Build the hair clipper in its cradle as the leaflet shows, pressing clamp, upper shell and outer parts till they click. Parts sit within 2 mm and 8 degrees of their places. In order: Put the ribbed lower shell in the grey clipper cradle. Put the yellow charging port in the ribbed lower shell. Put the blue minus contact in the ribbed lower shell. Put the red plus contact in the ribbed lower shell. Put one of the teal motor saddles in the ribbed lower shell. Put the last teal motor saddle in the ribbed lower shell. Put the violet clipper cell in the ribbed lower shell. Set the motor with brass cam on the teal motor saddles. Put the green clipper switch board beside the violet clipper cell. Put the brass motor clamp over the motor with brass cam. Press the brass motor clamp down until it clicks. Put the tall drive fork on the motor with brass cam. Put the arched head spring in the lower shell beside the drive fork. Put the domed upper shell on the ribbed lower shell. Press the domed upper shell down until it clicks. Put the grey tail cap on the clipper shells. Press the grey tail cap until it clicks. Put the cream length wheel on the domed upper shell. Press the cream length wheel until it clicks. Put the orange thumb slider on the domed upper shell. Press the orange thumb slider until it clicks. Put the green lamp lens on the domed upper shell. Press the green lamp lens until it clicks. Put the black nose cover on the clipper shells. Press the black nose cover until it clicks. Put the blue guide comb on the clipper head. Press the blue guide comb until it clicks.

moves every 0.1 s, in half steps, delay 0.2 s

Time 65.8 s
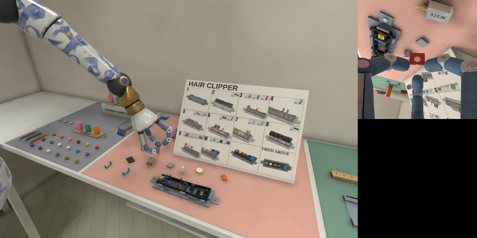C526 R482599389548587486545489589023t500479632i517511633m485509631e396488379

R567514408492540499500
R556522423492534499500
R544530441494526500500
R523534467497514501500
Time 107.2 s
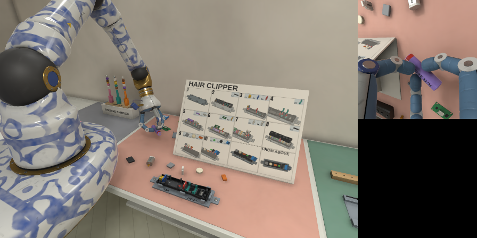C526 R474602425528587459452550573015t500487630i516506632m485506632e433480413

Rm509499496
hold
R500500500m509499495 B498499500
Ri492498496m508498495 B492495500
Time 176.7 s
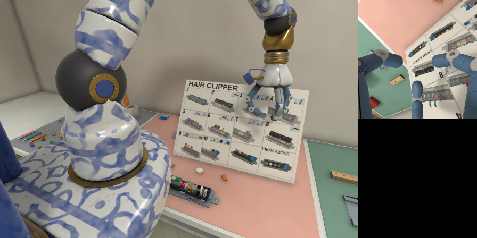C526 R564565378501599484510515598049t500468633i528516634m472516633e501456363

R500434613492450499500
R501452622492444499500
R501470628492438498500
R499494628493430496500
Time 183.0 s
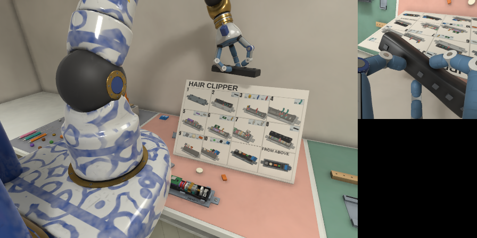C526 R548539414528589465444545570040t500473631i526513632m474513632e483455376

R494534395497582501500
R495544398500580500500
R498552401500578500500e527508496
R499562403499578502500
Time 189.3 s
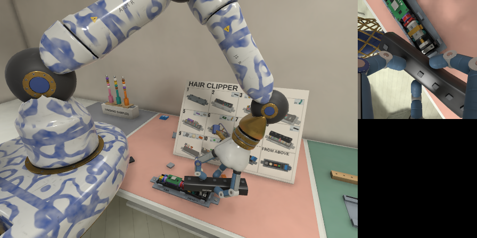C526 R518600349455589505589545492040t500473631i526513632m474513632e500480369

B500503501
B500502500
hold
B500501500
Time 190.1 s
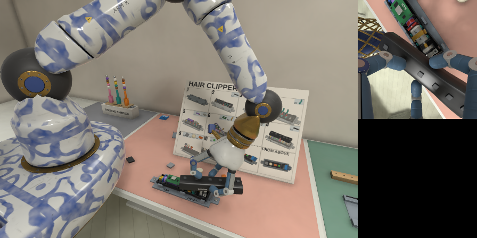C526 R515600350455589505589545492040t500473631i526513632m474513632e498480370

B499507500
B499509500
B499509500
B499510500
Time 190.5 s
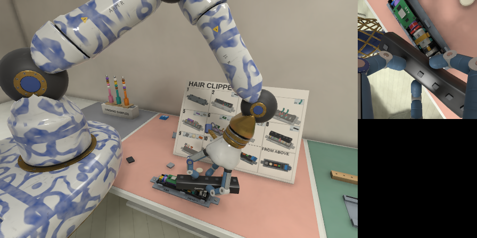C526 R513600351455589505589545492040t500473631i526513632m474513632e495480370

B499510500
B499511500
B499510500
B498510500
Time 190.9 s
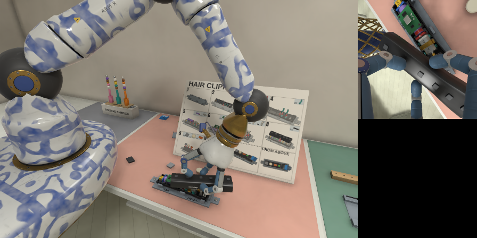C526 R509600352455589505589545492040t500473631i526513632m474513632e491480372

B498510500
B499509500
B499508500
B499507500
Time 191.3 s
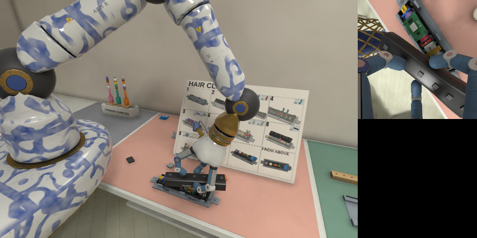C526 R504600353455589505589545492040t500473631i526513632m474513632e487480373

B499507500
B500506500
B500504500
hold
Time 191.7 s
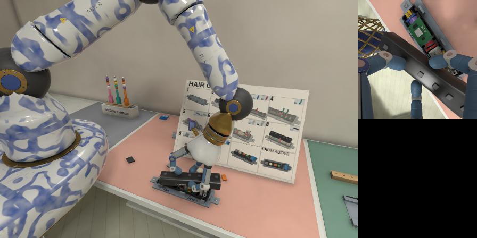C526 R501600354455589505589545492040t500473631i526513632m474513632e484480374

hold
B500501500
B500502500
B499504500
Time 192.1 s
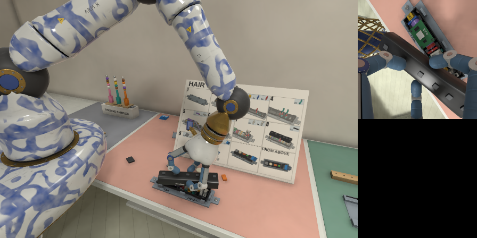C526 R500600355455589505589545492040t500473631i526513632m474513632e483480375

B499505500
B499506500
B499507500
B499508500
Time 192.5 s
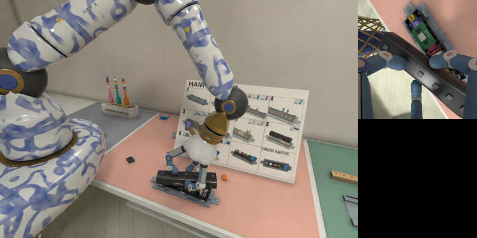C526 R499600355455589505589545492040t500473631i526513632m474513632e481480375

B499509500
B499510500
B499510500
B499510500
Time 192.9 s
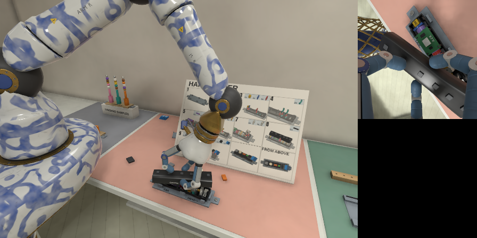C526 R496600356455589505589545492040t500473631i526513632m474513632e478480376

B499511500
B499511500
B498510500
B498509500
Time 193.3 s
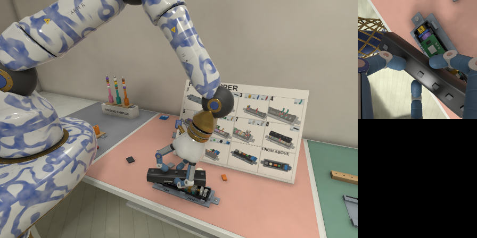C526 R492600358455589505589545492040t500473631i526513632m474513632e474480378

B499508500
B500508500
B499507500
B499506500
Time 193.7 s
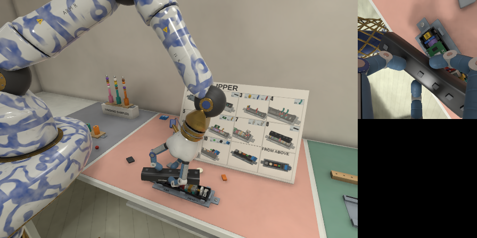C526 R488600359455589505589545492040t500473631i526513632m474513632e470480379

B499504500
B500503499
hold
B500502500
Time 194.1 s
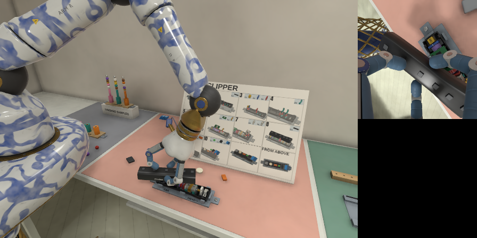C526 R485600360455589505589545492040t500473631i526513632m474513632e468480380

B499505501
B499506500
hold
hold
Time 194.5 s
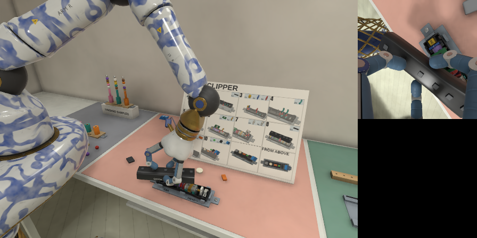C526 R484600360455589505589545492040t500473631i526513632m474513632e466480380

hold
hold
hold
hold
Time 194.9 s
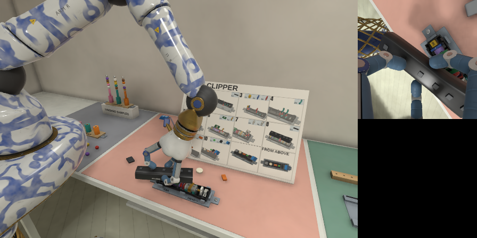C526 R483600360455589505589545492040t500473631i526513632m474513632e466480380

R520500502500516500500
R541502503500532500500
R556508503500542500500
R557514506500546500500
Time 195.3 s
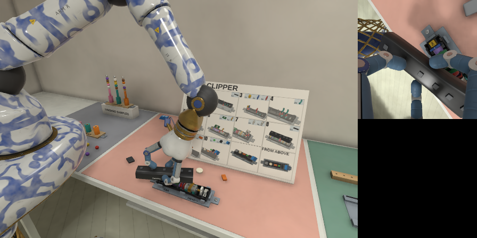C526 R485600361455589507588545488040t500473631i526513632m474513632e466481380

R539524504500532500500
R518530502500516500500
R506520500
R502508501
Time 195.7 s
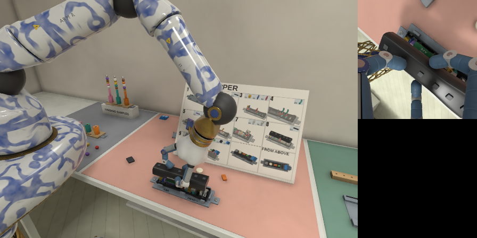C526 R495603362458589519581546463040t500473631i526513632m474513632e472488375

hold
hold
hold
R501500503499500497500
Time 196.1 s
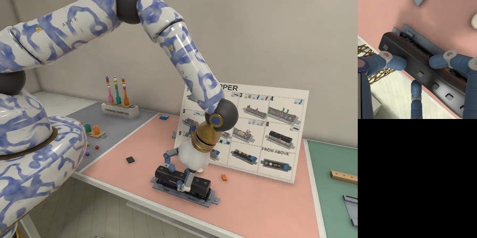C526 R496606362459589520580545461040t500473631i526513632m474513632e473490375

R503502503495500494500
R501504503
R500504500
R500504500
R500504500
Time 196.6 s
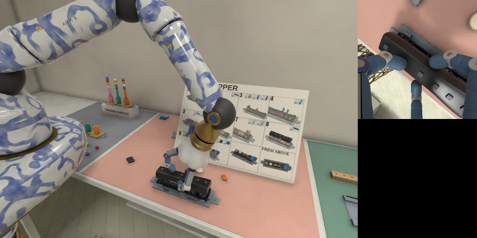C526 R497606363461590518581543460040t500473631i526513632m474513632e472489376

R500510500
R500516500
R500514500
R500508500
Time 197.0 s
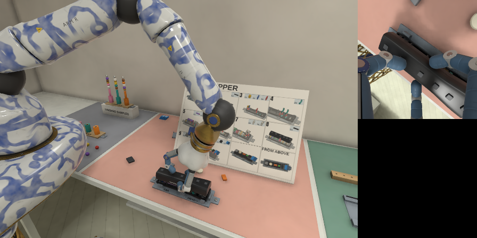C526 R497608363461590518581543460040t500473631i526513632m474513632e473490376

hold
hold
hold
hold
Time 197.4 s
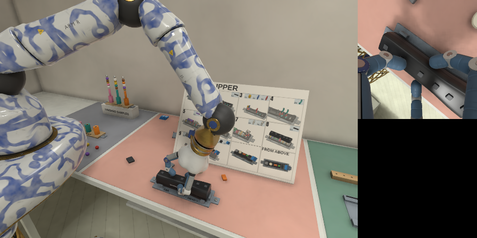C526 R497610363461590518581543460040t500473631i526513632m474513632e473492376

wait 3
Rt500499501i496500499m504499499
Rt500496504i500502502m501502502
Rt500493505i504504504m496504504
Rt500492505i506505505m495505505
Rt500495502
hold
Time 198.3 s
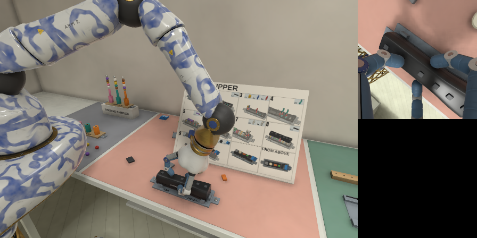C526 R497610363461590518581543460047t500468635i527515635m472515635e473492376

Rt500499500
hold
Rt500499501
hold
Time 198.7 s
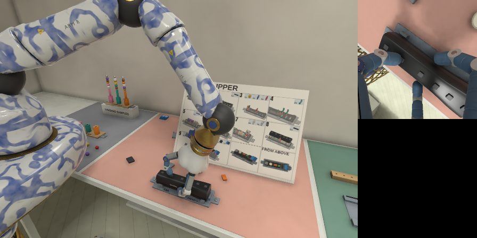C526 R497610363461590518581543460055t500465637i531518637m469518637e473492376

hold
R500494500
R500486500
R500470500
R500460500
R500472500
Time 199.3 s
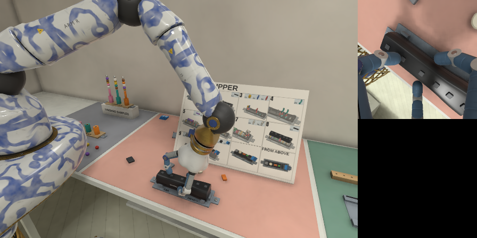C526 R497609363461590518581543460056t500464638i531518637m469518637e473491376

R500488500
hold
R500500500
R500500500498500499500t500502498i497499497m502499497
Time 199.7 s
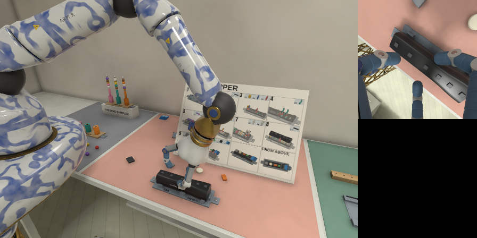C526 R497603363461591518581543460056t500464638i531518637m469518637e471487376

R500502500496500492500t500505495i495497495m504498495
R500502500492500485500m504498496
R500502500492500481500i496498498m504498498
R500502500492500481500i497498499m503498499
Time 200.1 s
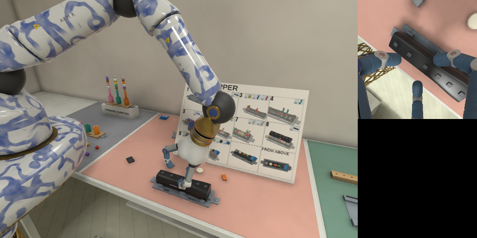C526 R497603362462591517582542460053t500465636i530517636m470517636e470486377

R503502499492500481500t500501500i496497500m505497500
R503502499492502481500t500502500i496497500m504497500
R500502500492500481500t500503500i496498500m504497500
R500502500492500481500i496498500m504497500
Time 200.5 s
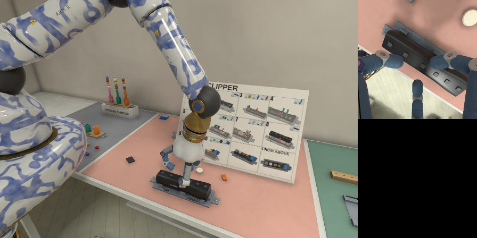C526 R497604362477597511587526458042t500469633i525514632m476514633e466481380

R500502500489500482500t500505500i496498500m505497500
R500502500491500482500t500505500i496498500m505498500
R500504500493500483500t500505500i496498500m505498500
R502504501494500487500t500504500i496498500m505497500
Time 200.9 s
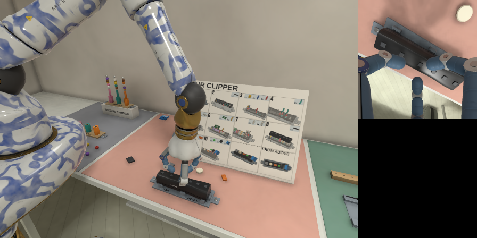C526 R498605362489599505589512456034t500472633i520512633m480511633e462476382

R503502499496500492500t500504500i496498500m504497500
R503502499t500504500i496497500m504497500
R503504499t500505500i496497500m505497500
R502506501t500505500i496497500m505497500
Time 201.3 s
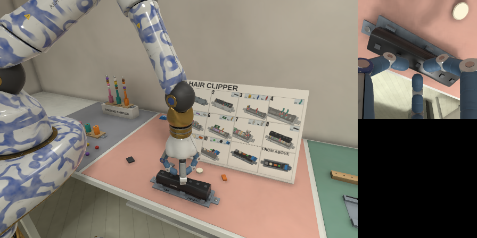C526 R499606362500600500590500456022t500478633i516509633m486509633e460474382

R500508500t500505500i495498500m505497500
R501512498t500505500i495498500m505497500e506512506
R500516500t500505500i495498500m505497500e509514505
R499520502t500505500i496497500
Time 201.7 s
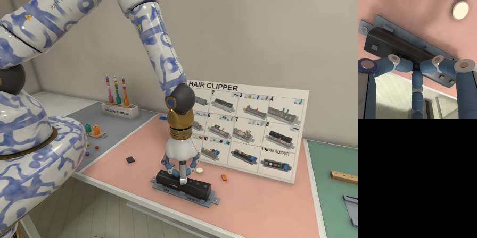C526 R499607362500600500590500456010t500484633i511506633m491505633e461475382

R497528501t500505500i500499500
R497534501t500501499i500501500m500501501
R497536501t500504497i495498498m504499498
R497536501
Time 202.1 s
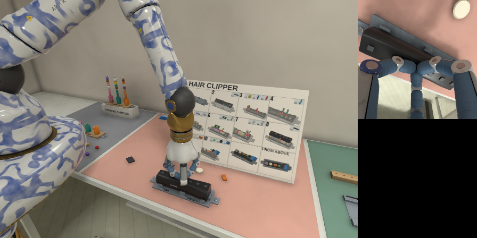C526 R499609361501600500590499456001t500489633i508504631m495502631e462476382

R497534501i495497500m504498501
hold
hold
R497512501t500502500i497498501m502499501
R497492503t500501500i499500500m501500500
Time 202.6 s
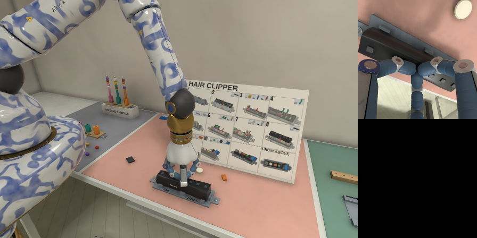C526 R499610361501600500590499456002t500489630i509505629m495502628e463477382

R494474511499494502500t500499499i501500499m499500499
R491462520500482500500t500495500i504502500m495503500
R486472544500462500500t500489502i510506502m488507502
R479488567500444500500t500488502i512507503m486509504
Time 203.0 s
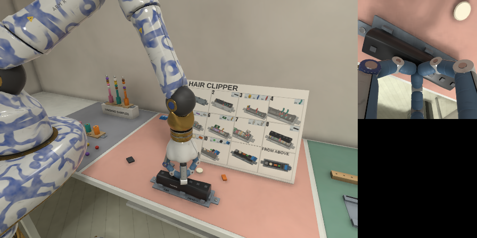C526 R499607362500600500591500458002t500489631i508505629m494503629e461475383

R475498580500434500500t500491501m489507503
R475504580500432500500t500495500m493504502
R477512572500438500500
R482518557500450500500
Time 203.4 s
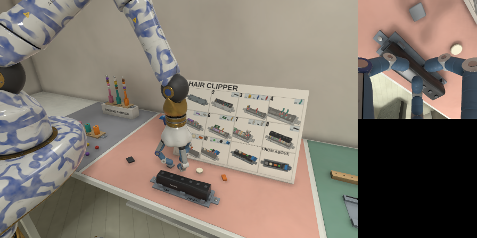C526 R495603375500600500600500493028t500477632i519511632m482510632e455471387

R489526534500470500500m499501500
R494530519500484500500
R500520506
R500506500
